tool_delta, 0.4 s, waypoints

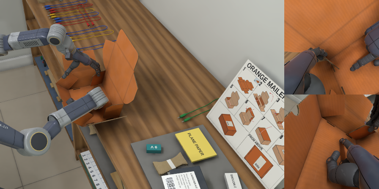R -164 1144 1191, -1 100 8, -16 -8 98, 0, tips 36 77 82, 26 143 97, 5 41 66, -9 37 58, -21 37 55. L -224 1045 1314, -14 99 -6, -92 -15 -36, 96, tips 15 30 113, 21 -124 112, 4 -124 114, -13 -124 110, -29 -120 90. Base. Camera 1925, 3 65 76, 100 -4 0

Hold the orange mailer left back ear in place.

R502497511503500501502t501497505i500500501m500501502r500499501l500500501 L500504504499500501500t500499500i499502501m502500500r500500500l500499499 B500499500
